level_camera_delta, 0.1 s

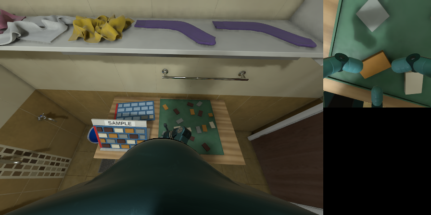R 56 823 219, 0 100 0, 99 0 -17, 47, tips 0 -32 137, 28 16 137, -27 16 136. Base. Head 0 57. Camera 863, 0 84 54, 100 0 0

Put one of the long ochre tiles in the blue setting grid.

R501517501500501499501t500500500i500500500m500500500 B500500500 E501500
